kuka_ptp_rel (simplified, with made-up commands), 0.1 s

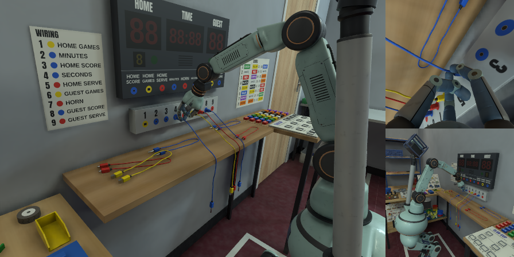R joints -3 8 100 -4 32 7, 566 25 988, 49 0 -87, 87 0 49, 15, tips 0 28 102, 9 3 147, -8 3 147. Torso joints 154. Base. Camera -92 719 1262, 62 -72 -32, -74 -67 5

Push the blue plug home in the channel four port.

PTP_REL {A1 0.01, A2 0.10, A3 -0.10, A4 0.01, A5 0.00, A6 -0.01}
GRIP(11.9)
